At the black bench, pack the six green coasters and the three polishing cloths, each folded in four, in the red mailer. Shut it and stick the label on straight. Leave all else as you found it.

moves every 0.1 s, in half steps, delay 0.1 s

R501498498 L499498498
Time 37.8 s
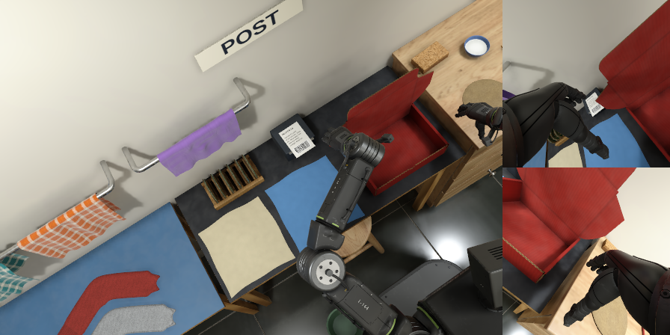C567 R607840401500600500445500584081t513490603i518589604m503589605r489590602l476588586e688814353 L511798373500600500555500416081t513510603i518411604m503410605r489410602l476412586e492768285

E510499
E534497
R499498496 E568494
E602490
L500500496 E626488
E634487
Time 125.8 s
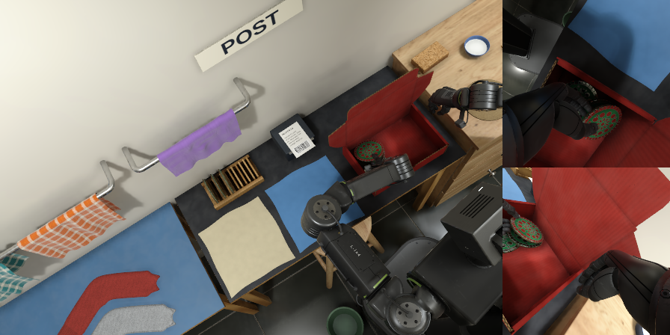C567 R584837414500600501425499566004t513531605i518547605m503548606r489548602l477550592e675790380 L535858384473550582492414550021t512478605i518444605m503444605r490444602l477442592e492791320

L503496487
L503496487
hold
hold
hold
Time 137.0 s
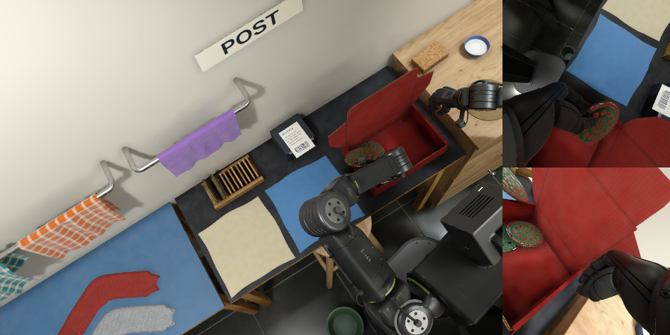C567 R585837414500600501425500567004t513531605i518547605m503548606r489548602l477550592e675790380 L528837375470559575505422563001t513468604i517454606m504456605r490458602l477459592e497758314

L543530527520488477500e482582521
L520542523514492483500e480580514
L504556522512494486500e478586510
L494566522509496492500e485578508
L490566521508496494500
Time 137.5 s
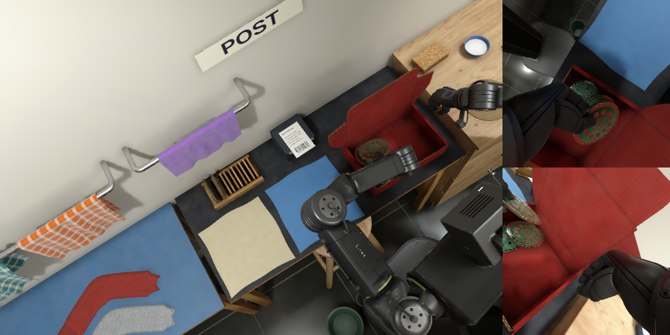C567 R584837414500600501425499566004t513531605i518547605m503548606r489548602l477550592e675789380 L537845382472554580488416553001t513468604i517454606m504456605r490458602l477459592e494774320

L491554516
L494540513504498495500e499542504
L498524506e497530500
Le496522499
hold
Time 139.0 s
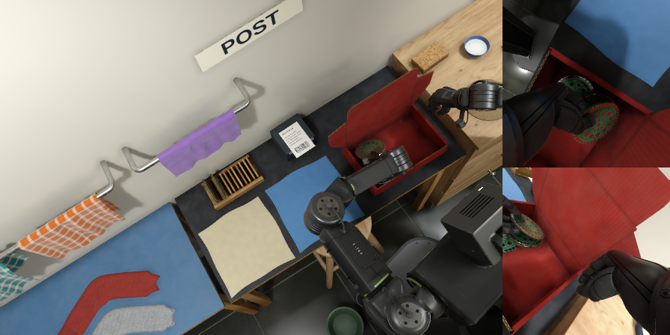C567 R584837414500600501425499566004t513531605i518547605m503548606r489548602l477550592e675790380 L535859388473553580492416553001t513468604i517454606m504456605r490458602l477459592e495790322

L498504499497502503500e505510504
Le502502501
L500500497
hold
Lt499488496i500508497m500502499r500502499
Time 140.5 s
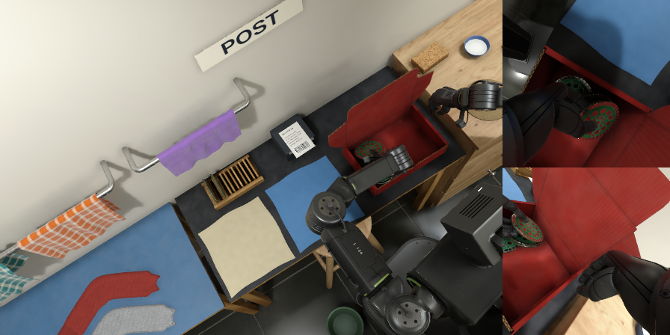C567 R584837414500600501425500566004t513531605i518547605m503548606r489548602l477550592e675790380 L534860389473554580496416555015t513474605i517447606m504447606r489449602l477448592e495792323

Lt500503500i500497499m500497499r500496500l500495500
hold
Lm500498500
L501496493
Re500500503 L509486474e491508492
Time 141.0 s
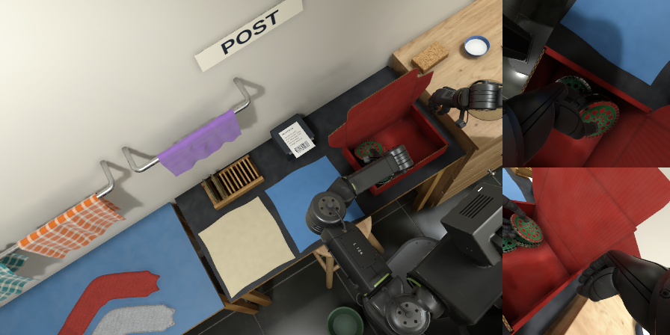C567 R584837414500600501425499566004t513531605i518547605m503548606r489548602l477550592e675790380 L534860389473554580496416555020t513477605i518444605m504444605r489444602l477442592e495792323

L515478455
L514480456
L507488474
hold
hold
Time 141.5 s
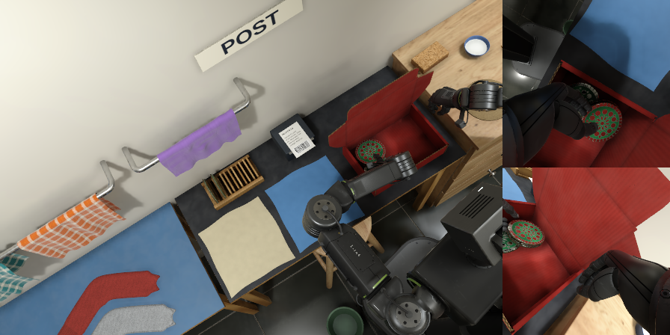C567 R584837413500600501425500566004t513531605i518547605m503548606r489548602l477550592e675790380 L536857383473554580496416555021t513477604i518444605m504443605r489444602l477441592e493792321

hold
hold
L499482492497502503500l500501500
L502464486495504506500t500499500i500499500e506464502
Re499496502 L501444480492504509500i500501500m500501500e504448501
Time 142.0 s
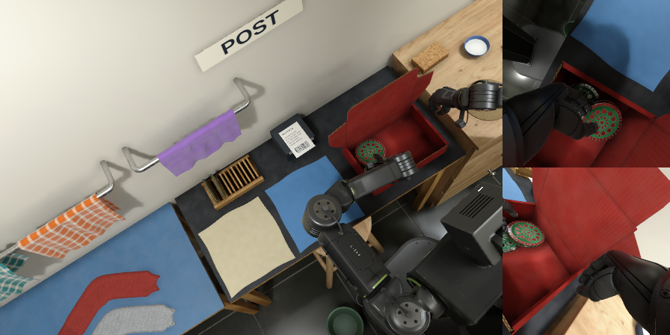C567 R584837414500600501425500566004t513531605i518547605m503548606r489548602l477550592e675790380 L537855382473554580497417555021t513477604i518444605m504443605r489444602l477442592e493791321

L501434474491506511500e510430501
L493434475488508514500e508428497
L481444473486508517500e507430492
L458452469483510520500e506420484
L438458462480512523500e502408473
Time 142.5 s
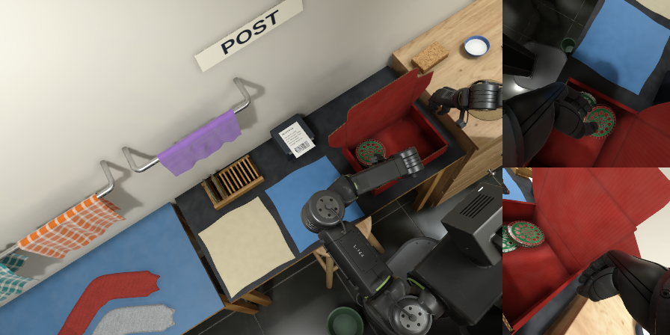C567 R584837414500600501425499566004t513531605i518547605m503548606r489548602l477550592e675790380 L535843377472558577507422562019t513476604i518445605m504444605r489444602l477442592e494777320

L414464452479512524500e501394459
L398468443478512526500e505392449
L385472440478512526500e507396443
L379476441478512526500e496422441
L381482445478512523500e482452445
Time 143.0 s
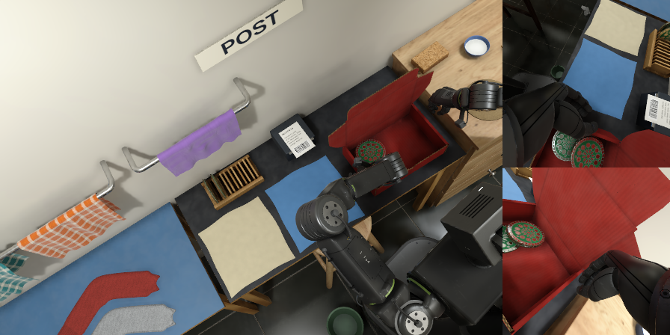C567 R584837414500600501425500566004t513531605i518547605m503548606r489548602l477550592e675790380 L515836367468563571528435571019t513476604i518445605m504444605r489444602l477442592e494756311

L386490449478512523500e474476451
L389496454479512521500e471488457
L389498460480510523500
L388500464482510521500
L383502467483510520500
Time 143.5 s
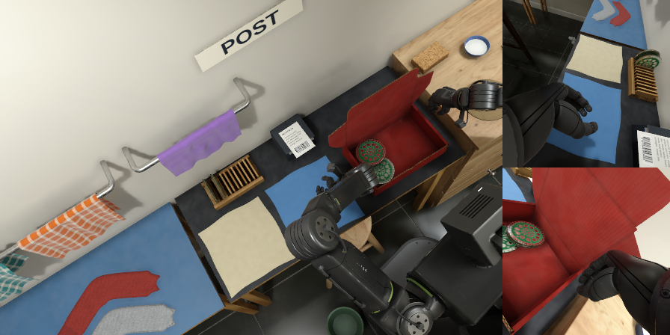C567 R584837414500600501425499566004t513531605i518547605m503548606r489548602l477550592e675790380 L490834357464568564544452576019t513476604i518445605m504444605r489444602l477442592e489749300

L377504470483510520500
L375506474483510520500r500501500e477508472
L374506478483510522500
L374508481483510522500
L376508485484510521500
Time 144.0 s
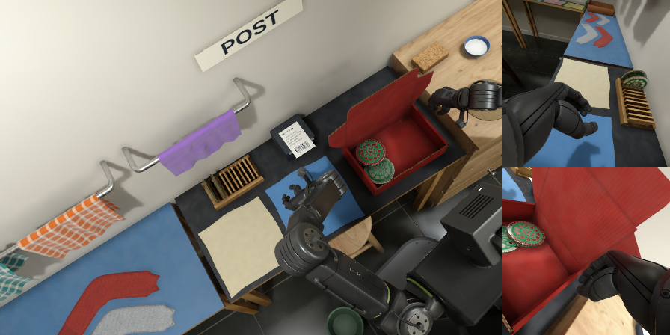C567 R584837414500600501425499566004t513531605i518547605m503548606r489548602l477550592e675790380 L464836352459570558556469577019t513476605i518445605m504444605r489445602l477442592e483750292

L376510488483510520500e466540481
L379510493483510520500e462550483
L382512496482510521500e462556486
L388512501484510521500e470554495
L395514505484510521500i500499500l500501500e476554503
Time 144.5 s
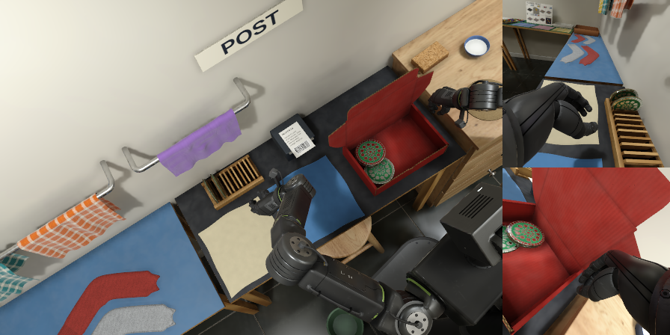C567 R584837414500600501425499566004t513531605i518547605m503548606r489548602l477550592e676790380 L438838351453571552564488575019t513476605i518445605m504444605r489445602l477442592e476757289

L406514508484510521500i500501500m500501500e481554507
L414514513484512521500i500499500e481562510
L422520520484512521500i500501500e481574513
L429528523484510521500e486580517
L441534526487508518500e490582521
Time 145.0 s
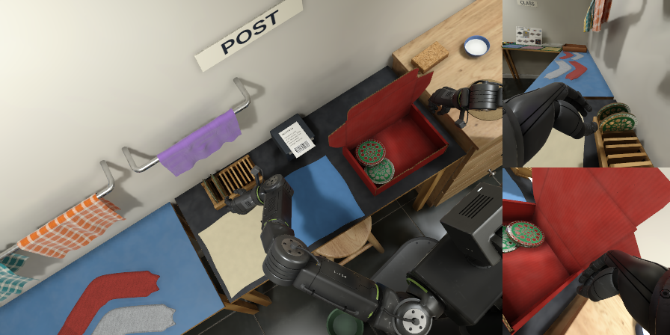C567 R584837414500600501425499566004t513531605i518547605m503548606r489548602l477550592e676790380 L420841354447570548570504571019t513476605i518444605m504445605r489445602l476443592e472770290

L451536526488508516500e496580523
L460532521491508513500e500566518
L471524515494506510500e503550518
L483514507e504528514
L493508502497502503500e503516508
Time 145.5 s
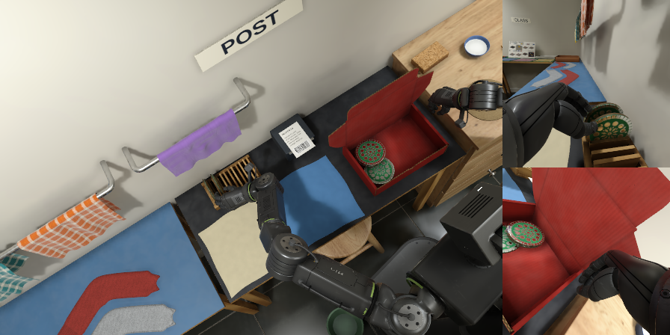C567 R584837414500600501425499566004t513531605i518547605m503548606r489548602l477550592e676790380 L409848360442568545573518566018t513476605i518445605m504445605r489445602l476443592e471784294

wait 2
L500498497
hold
L499502502
L497506503
L496510507
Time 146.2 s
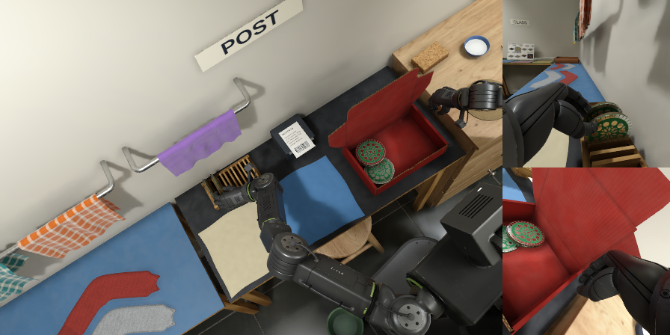C567 R584837414500600501425499566004t513531605i518547605m503548606r489548602l477550592e676790380 L408848360442568545573520565018t513476605i518445605m504445605r489445602l476443592e471786295

L495508506
L496508507
L496508507
L498510506
Re497500503 L495510506e505524507
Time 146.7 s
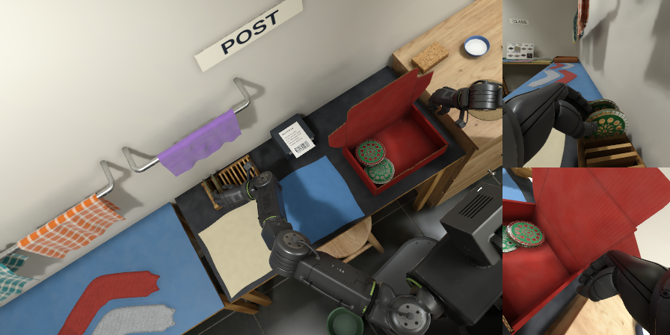C567 R584837414500600501425499566004t513531605i518547605m503548606r489548602l477550592e676790380 L408851362442568545573520565018t513476605i518445605m504445605r489445602l476443592e472789297

L495508506e503524505
L495508506e505524504
L496508505502500501500e505522507
L497506503
hold
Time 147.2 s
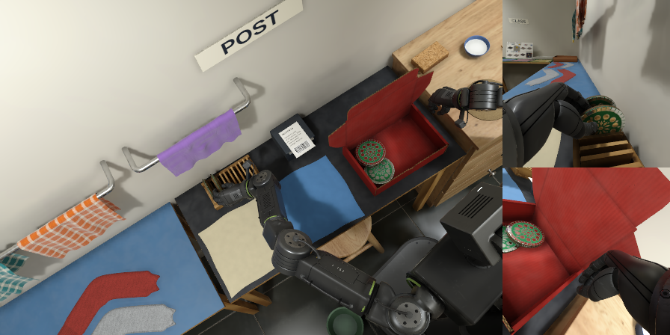C567 R584837414500600501425499566004t513531605i518547605m503548606r489548602l477550592e676790380 L406853364442568545573520565018t513476605i518445605m504445605r489445602l476443592e473793298

hold
hold
L498498496t500496500i500503500m500504500r500503500l500505500
Lt500495500i500504500m500505500r500505500l500506500
Lt500495500i500504500m500505500l501506500
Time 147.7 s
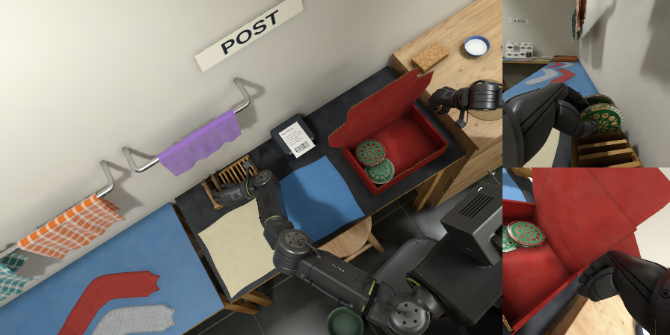C567 R584837414500600501425499566004t513531605i518547605m503548606r489548602l477550592e676789380 L406853365442568545573520565015t513474605i518447605m504448605r489446602l476446592e473794299

Lt500495500i500504500m500505500r500505500l501506500
L500500497t500495500i500504500m500505500r500505500l500506500
Lt500495500i500505500m500505500r500505500l500506500
Lt499500500i500505500m500501500r500505500
Lt500500499i500505500m500500499r501500500
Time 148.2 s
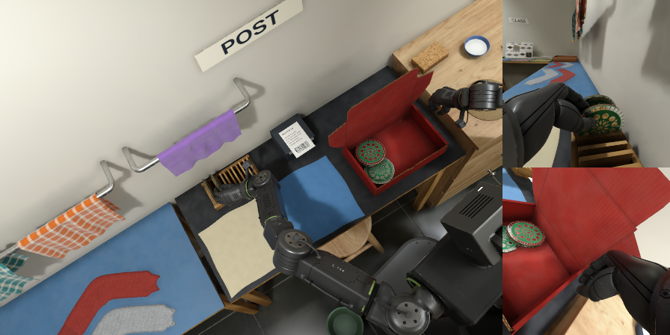C567 R584837414500600501425499566004t513531605i518547605m503548606r489548602l477550592e676789380 L406853364442568545573520565003t513469605i518453606m504454606r489453602l477455592e473794299

Lt500491497i500502499m500503498r501502499l500502500
Lt501483494i499505497m500505498
Lt502479492i499507496m500506498
Li499509496r500503499
Lt502482493m500507497
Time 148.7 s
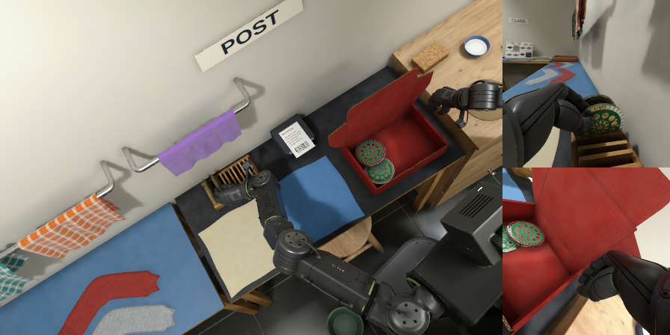C567 R584837414500600501425500566004t513531605i518547605m503548606r489548602l477550592e676790380 L406854364442568545573520565001t513467604i517453605m503454606r490453602l476457592e473794299

Ll501501499
hold
L500496497
L500488497
L500476497
L503460497
L503448497
L501446496
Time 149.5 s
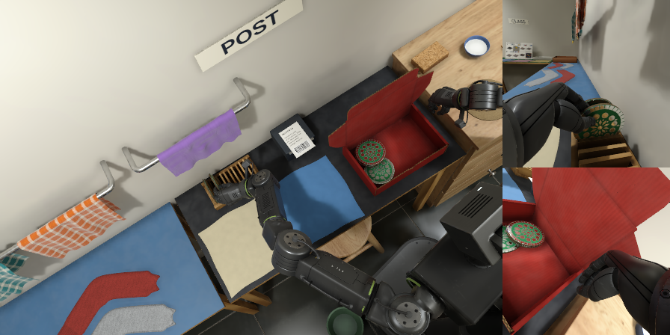C567 R584837414500600501425500566004t513531605i518547605m503548606r489548602l477550592e676789380 L406850364442568545573520565001t513467604i517453605m503454606r489453603l477458591e473792298

L501446496501498498500
L515454492508494491500
L535458488514490483500
L565464477520486477500
L594468468522486474500t500483493i500510496m501506497
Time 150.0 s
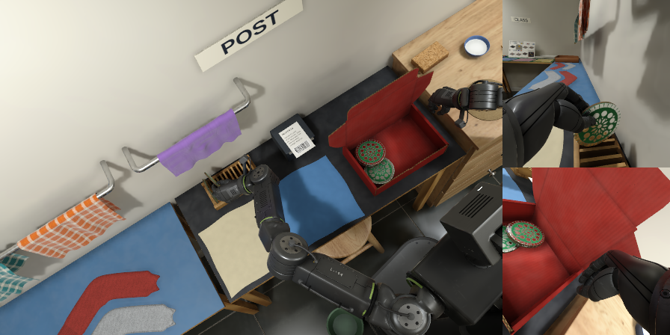C567 R584837414500600501425500566004t513531605i518547605m503548606r489548602l477550592e676789380 L408840364443569546572514568000t514467604i517453605m503455605r490456602l477458591e471784294

L618472465522486474500e494434455
L628476465522486474500e506422471
L626484471522486474500e519416493
L620492477519484475500e527420505
L614498482518484476500e534426516
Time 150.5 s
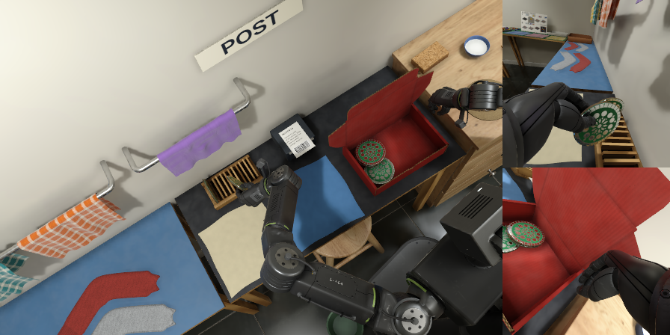C567 R584837413500600501425500566004t513531605i518547605m503548606r489548602l477550592e676790380 L432834357451570553565489575000t514467604i517453605m503455605r490456602l477458591e470770285

L614500485518486476500e529442515
L614500488518486476500e531448516
L615500489517488478500e525460511
L617500493517488478500e531462519
L617502496517488478500e533464523
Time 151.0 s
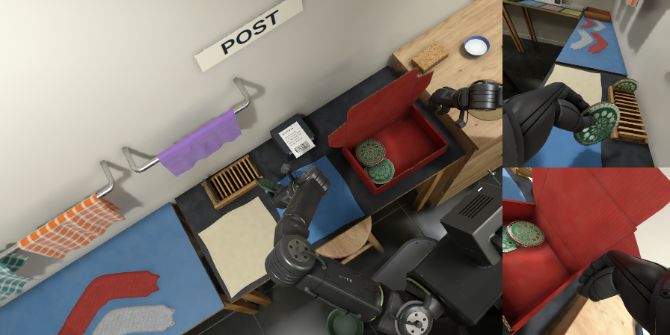C567 R584837414500600501425500566004t513531605i518547605m503548606r489548602l477550592e675790380 L457834355457569558554468578000t514467604i517453605m503455605r490456602l477458591e476757288

L618500499517488478500e529472525
L615500502517488478500t499483494e523484525
L614500506517488478500e522490527
L610502511518488476500e528488532
L608502519520488477500
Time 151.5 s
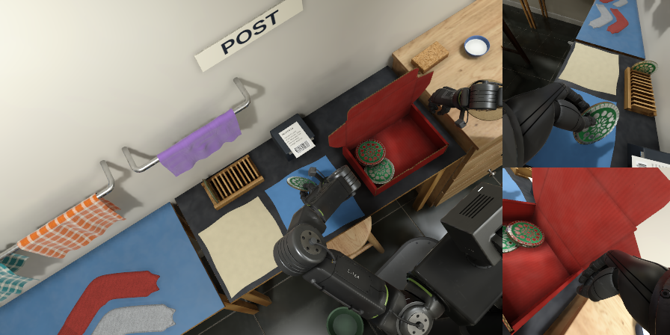C567 R584837414500600501425500566004t513531605i518547605m503548606r489548602l477550592e675790380 L482834355463568563541451577000t513467605i517453605m503455605r490456602l477458591e482751293

L604500527520488477500
L602500535520488477500
L599502541520488477500
L604506551521486476500
L609510557521486476500e541520559
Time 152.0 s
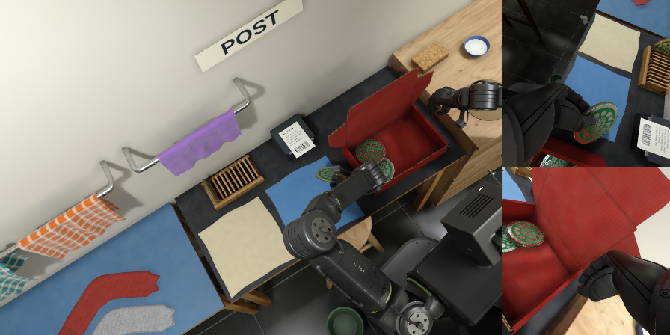C567 R584837414500600501425500566004t513531605i518547605m503548606r489548602l477550592e675790380 L504834361467564569525435572000t513467605i517453605m503455605r490456602l477458591e488751301

L614512561522486474500t498483493e546524563
L611516562522488474500e545528561
L603518558522488474500e537540556
L591522550522488474500e519558548
L571524537521488476500e498570536
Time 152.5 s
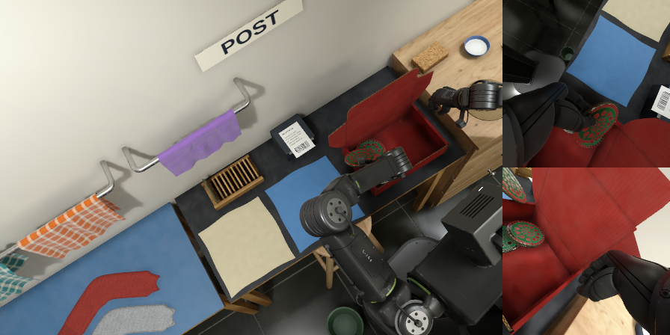C567 R585837414500600501425500567004t513531605i518547605m503548606r489548602l477550592e675790380 L527837375470559575505422563000t513467605i517453605m503455605r490456602l477458591e497757314

L547528528520488477500e485574524
L523538522516490482500e478578516
L507550522512494486500e477584512
L496560523511496491500e479584509
L490562523508498494500e488574508
